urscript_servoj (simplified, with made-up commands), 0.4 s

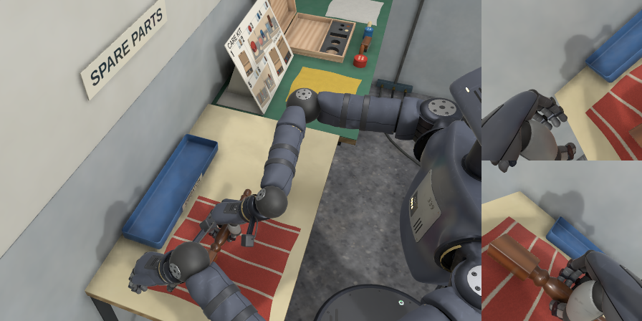R joints 85 14 -96 97 -137 89 -82, 570 2 66, 8 -3 -100, 97 -22 8, 23, tips 15 28 124, 21 67 125, 4 66 125, -13 65 121, -28 64 109. L joints 78 38 -70 81 65 -66 23, 679 188 133, 0 0 -100, -95 31 0, 34, tips 15 -23 124, 21 -71 125, 4 -71 125, -12 -72 122, -28 -74 109. Torso joints 643. Base. Camera 437 611 1015, 10 -68 -73, -99 -14 0
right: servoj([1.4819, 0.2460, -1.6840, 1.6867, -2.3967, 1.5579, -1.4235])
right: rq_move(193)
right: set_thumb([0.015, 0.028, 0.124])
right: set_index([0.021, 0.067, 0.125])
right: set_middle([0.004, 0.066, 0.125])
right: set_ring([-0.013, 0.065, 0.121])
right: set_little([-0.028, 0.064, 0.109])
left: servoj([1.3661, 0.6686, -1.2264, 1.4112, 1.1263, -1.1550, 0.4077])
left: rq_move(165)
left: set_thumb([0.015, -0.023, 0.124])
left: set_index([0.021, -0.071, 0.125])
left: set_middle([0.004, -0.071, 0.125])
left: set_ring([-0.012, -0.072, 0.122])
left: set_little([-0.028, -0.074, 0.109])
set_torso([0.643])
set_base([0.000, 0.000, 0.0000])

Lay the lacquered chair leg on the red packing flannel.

right: servoj([1.4668, 0.1717, -1.6974, 1.6226, -2.4132, 1.5028, -1.4550])
right: rq_move(233)
right: set_thumb([0.015, 0.050, 0.117])
right: set_index([0.020, 0.054, 0.121])
right: set_middle([0.004, 0.060, 0.123])
right: set_ring([-0.012, 0.061, 0.120])
left: rq_move(166)
left: set_thumb([0.015, -0.022, 0.124])
left: set_index([0.021, -0.072, 0.125])
set_base([0.000, 0.000, -0.0004])
